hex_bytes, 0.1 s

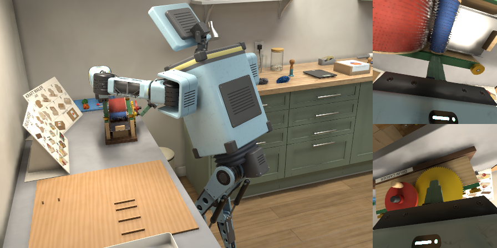R -278 693 1989, -70 68 -22, 22 -9 -97, 0. L -475 657 1947, -1 100 0, 21 0 -98, 0. Base. Camera 1620, -1 36 93, 100 4 0

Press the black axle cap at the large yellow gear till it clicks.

8238037CA800800800FFF800800800800800800FF5800800800
